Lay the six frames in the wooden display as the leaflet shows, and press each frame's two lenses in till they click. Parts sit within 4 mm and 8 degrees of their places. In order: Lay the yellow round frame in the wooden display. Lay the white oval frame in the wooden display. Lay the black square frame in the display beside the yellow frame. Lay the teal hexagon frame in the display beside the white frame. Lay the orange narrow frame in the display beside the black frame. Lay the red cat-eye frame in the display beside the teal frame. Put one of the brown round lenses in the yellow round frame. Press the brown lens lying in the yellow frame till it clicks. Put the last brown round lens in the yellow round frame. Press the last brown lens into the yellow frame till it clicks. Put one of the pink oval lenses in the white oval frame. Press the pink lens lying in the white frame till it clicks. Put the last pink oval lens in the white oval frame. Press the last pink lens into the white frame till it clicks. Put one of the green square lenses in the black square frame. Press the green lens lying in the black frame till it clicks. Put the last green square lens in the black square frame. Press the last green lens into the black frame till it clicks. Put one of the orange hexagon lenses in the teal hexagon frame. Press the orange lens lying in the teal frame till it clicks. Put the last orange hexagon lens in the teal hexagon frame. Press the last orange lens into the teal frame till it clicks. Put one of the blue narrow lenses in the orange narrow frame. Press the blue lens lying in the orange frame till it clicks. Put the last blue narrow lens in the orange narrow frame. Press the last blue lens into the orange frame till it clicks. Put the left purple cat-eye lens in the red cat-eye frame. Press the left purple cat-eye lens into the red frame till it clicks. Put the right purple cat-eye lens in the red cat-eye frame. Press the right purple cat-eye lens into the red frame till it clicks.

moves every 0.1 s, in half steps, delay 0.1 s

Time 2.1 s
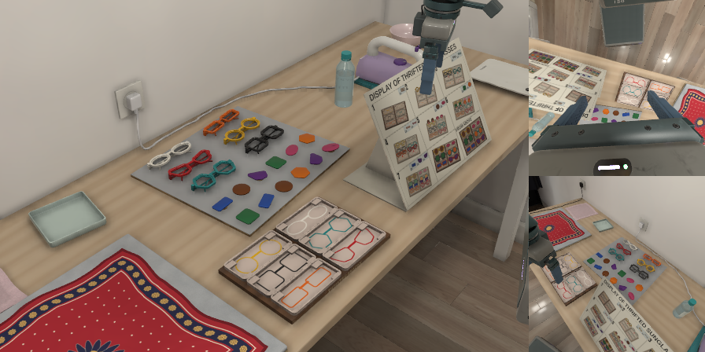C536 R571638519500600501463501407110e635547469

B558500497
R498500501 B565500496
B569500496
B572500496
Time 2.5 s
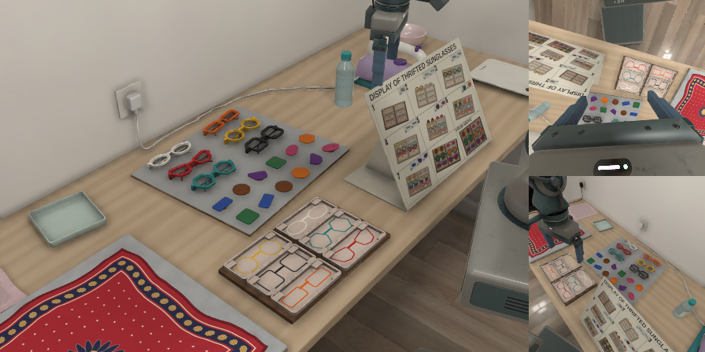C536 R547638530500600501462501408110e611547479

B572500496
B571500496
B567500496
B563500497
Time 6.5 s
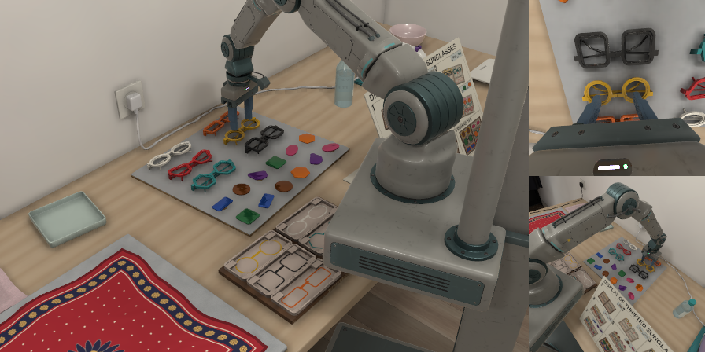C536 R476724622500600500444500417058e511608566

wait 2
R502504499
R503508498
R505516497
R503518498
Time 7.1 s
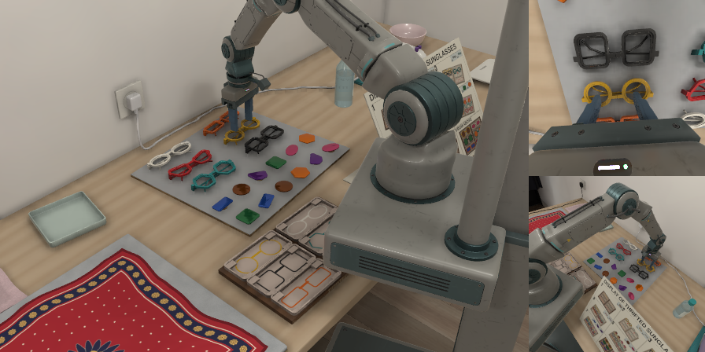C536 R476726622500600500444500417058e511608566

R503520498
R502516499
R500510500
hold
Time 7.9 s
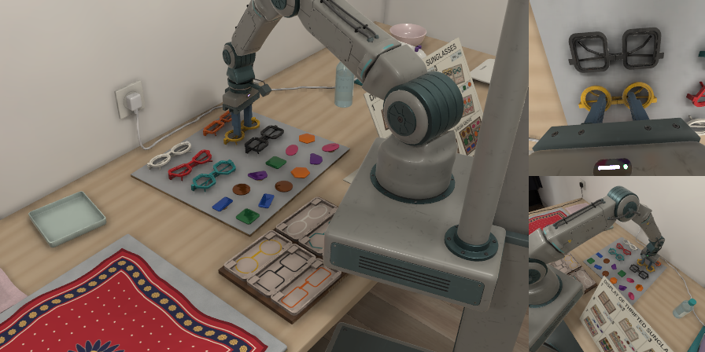C536 R477729621500600500444500417038e511611567

hold
hold
hold
R501482497
R502464492
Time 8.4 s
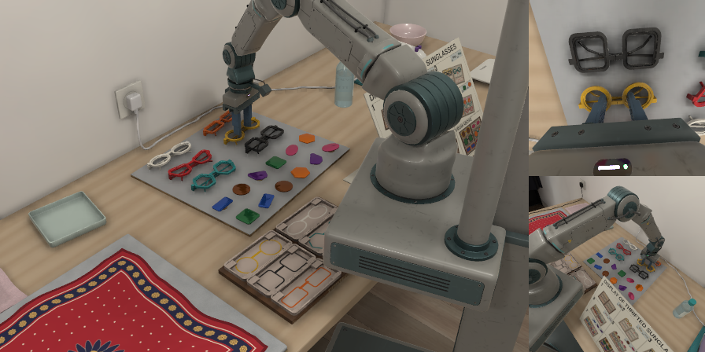C536 R477728621500600500444500417038e511610566

R502444472
R506442445499502498500
R511458410499504498500
R517480384499504498500
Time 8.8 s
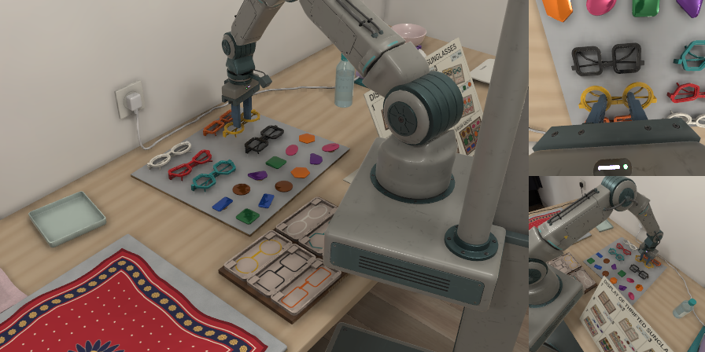C536 R478718611500600500443500418038e512596559

R518496368500504500500
R517498364500504500500
R518500361499506498500
R518498361499506498500
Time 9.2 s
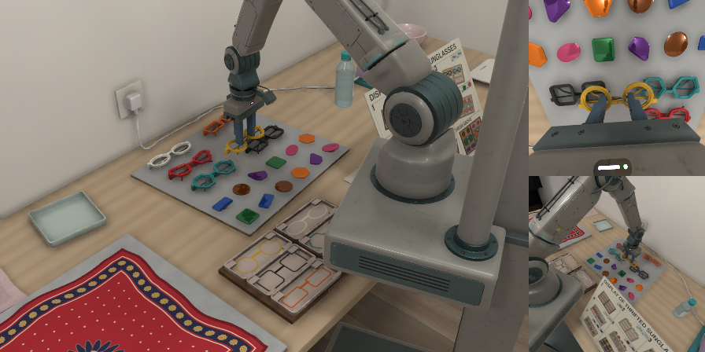C536 R481717583500600501441500420038e510584546

R518500361499506498500
R519500363
R519500363500504500500
R516498362500506500500
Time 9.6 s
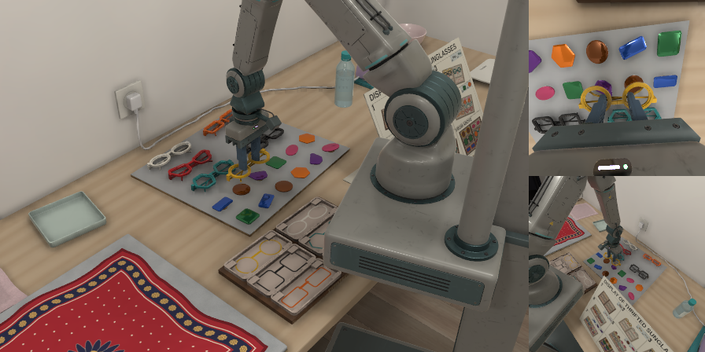C536 R484718555500600501438500422038e507577532

R518498361
R518500361499504498500
R516500362499504498500
R517500364500506500500
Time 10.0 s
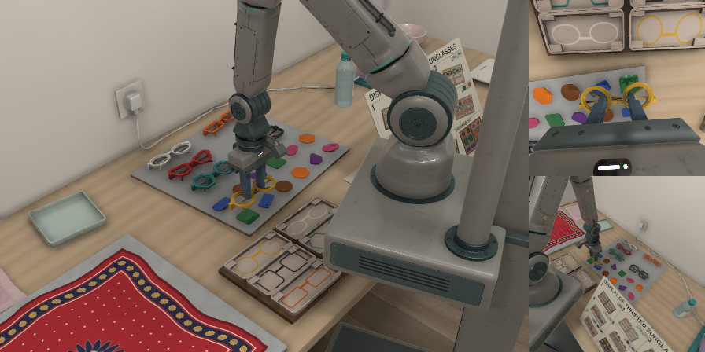C536 R486718526500600500435501424038e503573515

R515502368
R515506378498504501500
R512512402
R510516427499502498500
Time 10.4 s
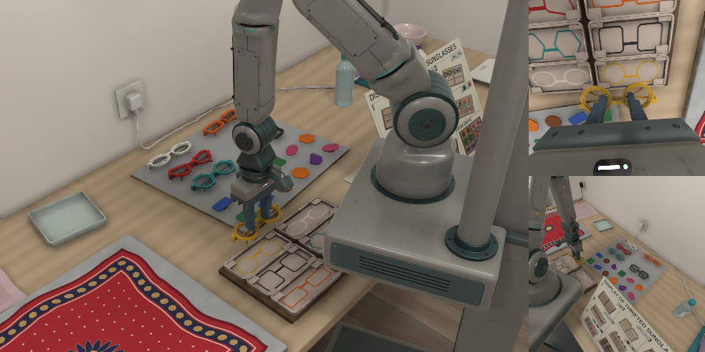C536 R489719501500600500433500426038e501573498

R506518457500502500500
R502518479
R501514494
R500508500
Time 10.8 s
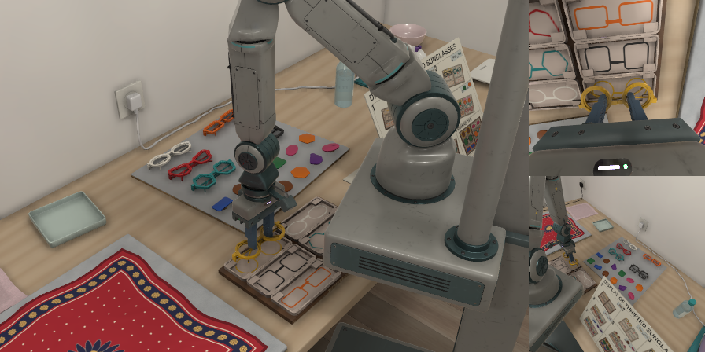C536 R490722495500600500432500426038e498576495

R500504500
hold
hold
hold
R498504497
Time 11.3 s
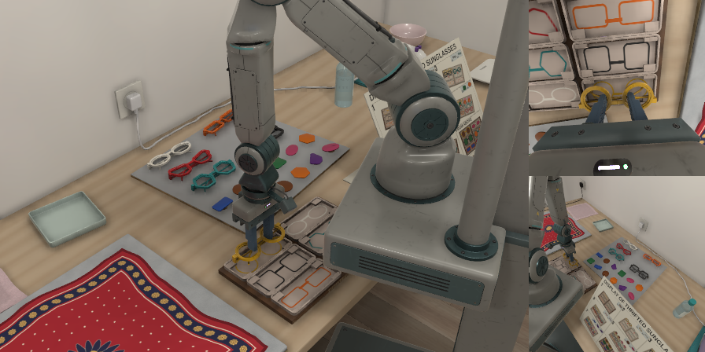C536 R490723495500600500432500426038e497577495

R495510496
R494518495
R494522495
R498522497
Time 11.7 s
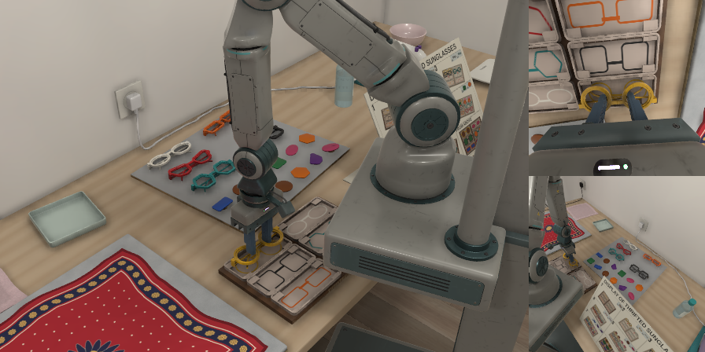C536 R488726494500600500432500426038e495580495

R500518500
R501510502
R500504500500500500520
hold
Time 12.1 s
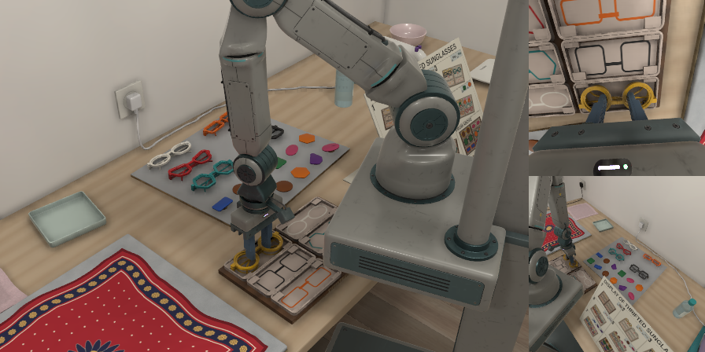C536 R488729494499600500432500426040e493582496

hold
hold
hold
hold
R500484500
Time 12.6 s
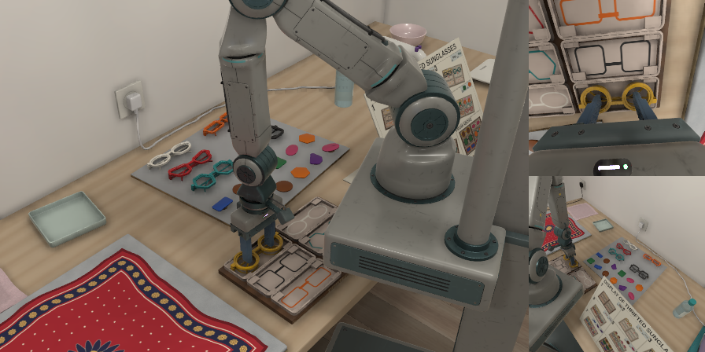C536 R488729494500600500432500426058e492582496

R498466504
R490452517
R480452534
R460468562
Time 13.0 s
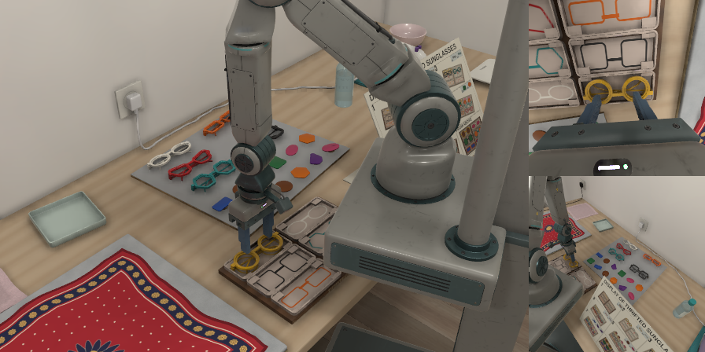C536 R486720497500600500432500426058e499575495

R446488586499498498500
R432500606
R428502613
R426500615
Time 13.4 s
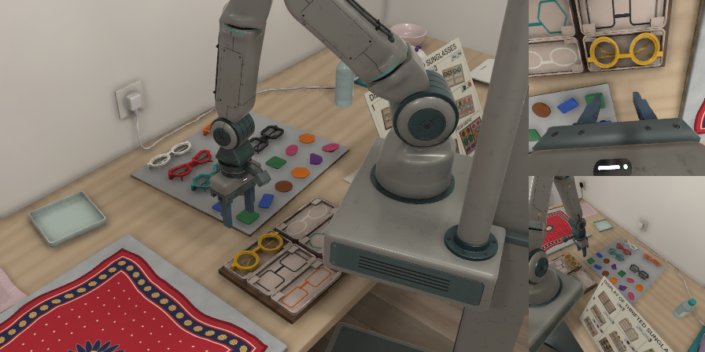C536 R474719517500600500433500426058e498577505

R426500615
R424500616501498502500
R424500616
R426500615
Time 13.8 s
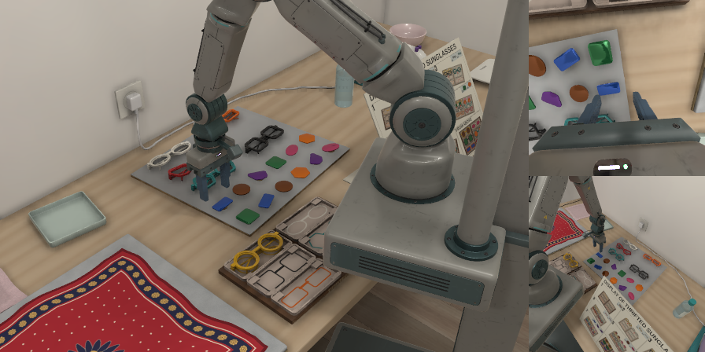C536 R459719541500600500434500425058e494583517

R426500615e477552550
R426502615e477558550
R424502616e477566555
R427504616498498501500e479574558
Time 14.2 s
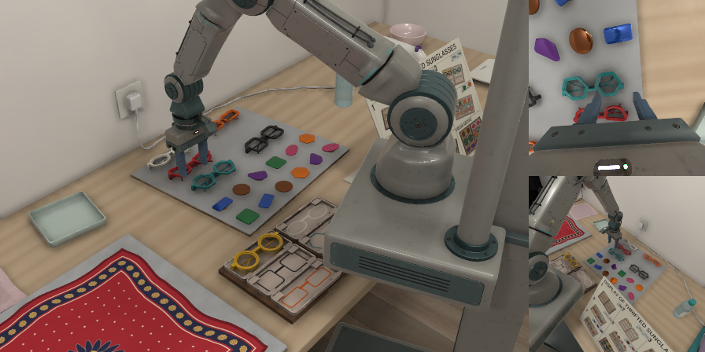C536 R445719565501600500434501425058e490595527

R429506612e482582559
R436512598
R445516582
R461518556
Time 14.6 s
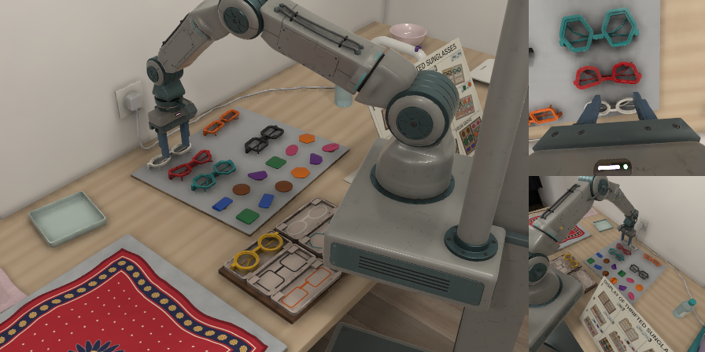C536 R432721586501600499434500425058e487613539

R478518535
R489514515
R496508505
R498502501
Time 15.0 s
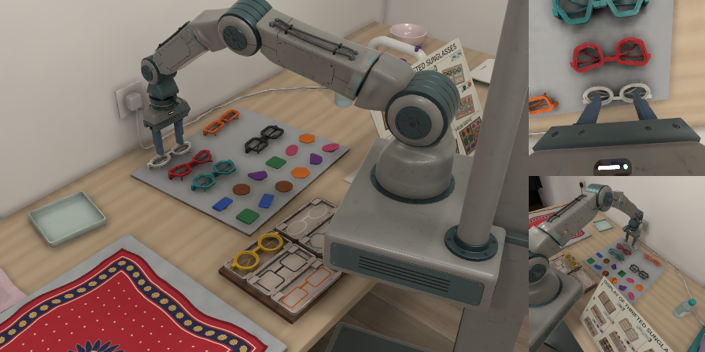C536 R429724591500600500434500425058e486620542

hold
R500500500
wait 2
R500504500500498500500
R501510502500494500500
R502516503
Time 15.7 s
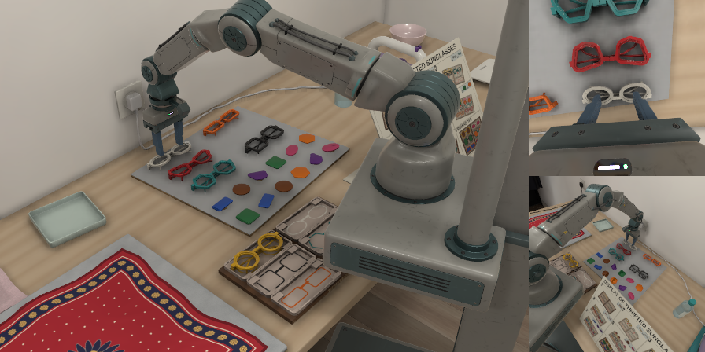C536 R429724591500600500435500424058e486620542

R502520503500496500500
R501520502
R500518500
R500510500
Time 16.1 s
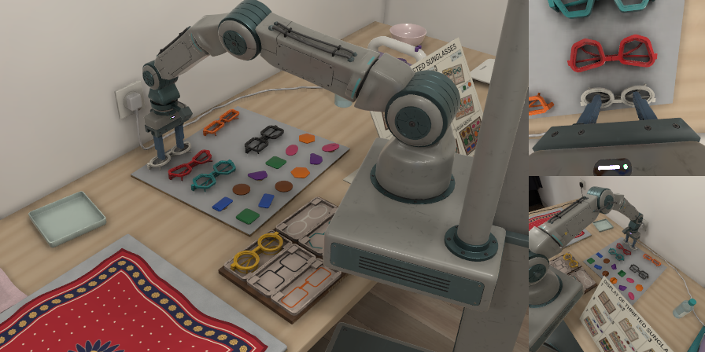C536 R430728591500600500437500422058e486623543

hold
R500500500
R499500498501500502478
hold
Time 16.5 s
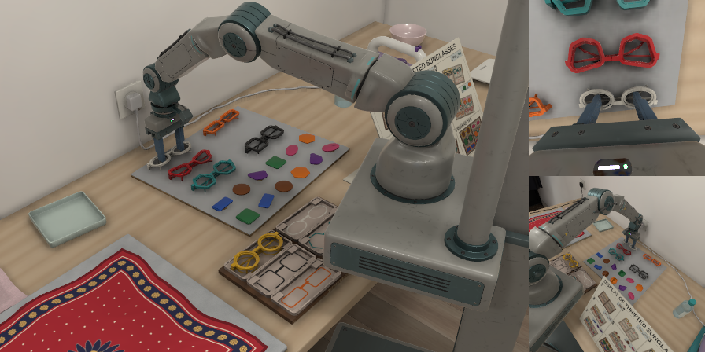C536 R429729591500600500437500422049e486623543

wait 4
R500500500500500500507
R500498500
R502482499
R507464495
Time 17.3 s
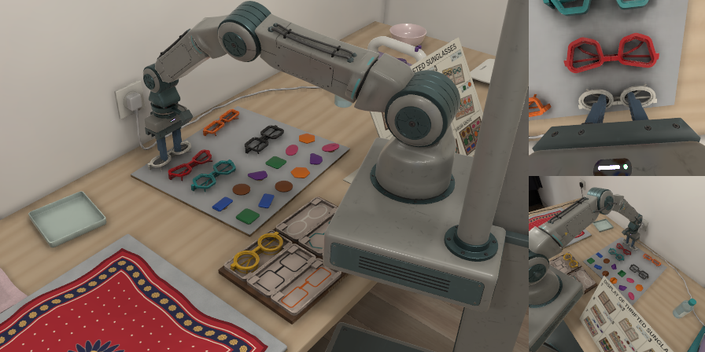C536 R429729591500600500437500422039e486622543

R524446486
R547442473499502498500
R577456454499504498500
R600480438499506498500
